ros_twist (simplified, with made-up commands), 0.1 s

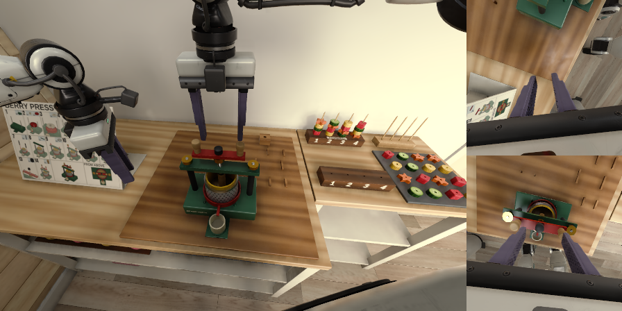R 466 -70 302, 0 -1 -100, -27 -96 1, 75. L 489 180 205, 0 0 -100, -98 -17 0, 31. Base. Head -14 45. Camera 149 -19 549, 69 -17 -71, -24 -97 0

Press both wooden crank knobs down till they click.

right_twist: {linear: {x: 0.006, y: 0.015, z: -0.042}, angular: {x: 0.07, y: -0.01, z: -0.07}}
right_gripper: {position: 0.100}
left_twist: {linear: {x: 0.000, y: 0.000, z: 0.000}, angular: {x: 0.00, y: 0.00, z: 0.00}}
left_gripper: {position: 0.031}
cmd_vel: {linear: {x: 0.000, y: 0.000}, angular: {z: 0.00}}
head: {pan: 0.00, tilt: 0.00}
